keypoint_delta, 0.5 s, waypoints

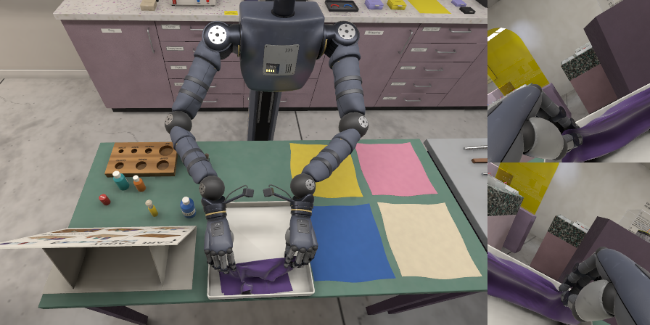R -13 756 202, 21 85 -49, 4 -51 -86, 0, tips 13 45 122, 21 55 125, 3 54 125, -12 49 119, -28 51 109. L 148 755 208, -17 84 -51, -4 51 86, 0, tips 18 -37 125, 21 -50 125, 4 -44 124, -13 -47 122, -28 -49 109. Base. Camera 826, 2 80 59, 100 -3 0

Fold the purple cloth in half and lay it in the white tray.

R499504505502501503502501503t507529483i499479490m502490495r500500500l500500500 L499502506502502502502502502t499478492i499512495m500502499l500500500 B500500500
